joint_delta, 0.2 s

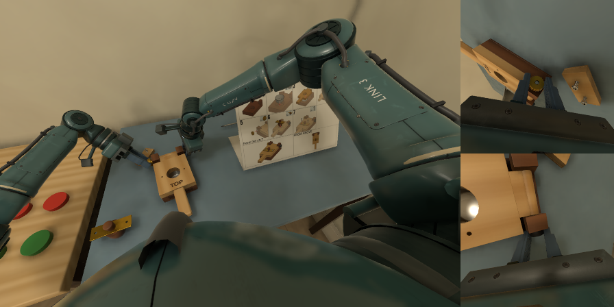R joints 104 12 -124 88 -90 41 -25, 534 9 44, 31 25 -92, 92 17 35, 25. L joints 58 32 -51 66 98 -94 -48, 516 151 43, -26 -60 -76, 90 13 -41, 27. Torso joints 399. Base. Head -18 48. Camera 104 -24 466, 64 -21 -74, -31 -95 0

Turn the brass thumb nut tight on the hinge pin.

R462488553402648602351490 L438595505716399670493491 B500500500 E500500
